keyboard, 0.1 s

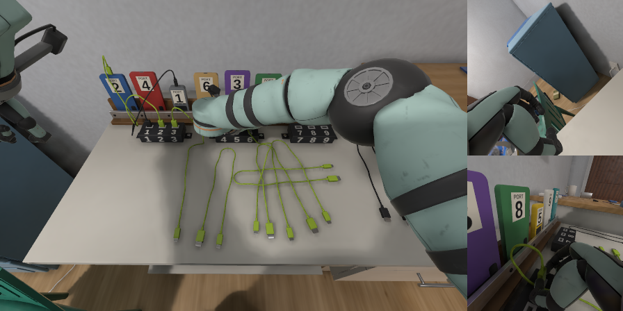R 52 393 446, 2 78 62, 100 -2 0, 5, tips 16 26 90, 15 50 91, 5 38 53. L -324 221 206, 1 100 0, 100 -1 0, 15, tips 14 -20 90, 14 -59 92, 5 -37 62. Base. Head 0 33. Camera 433, 0 77 63, 100 0 0

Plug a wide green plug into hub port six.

R> f1 x5
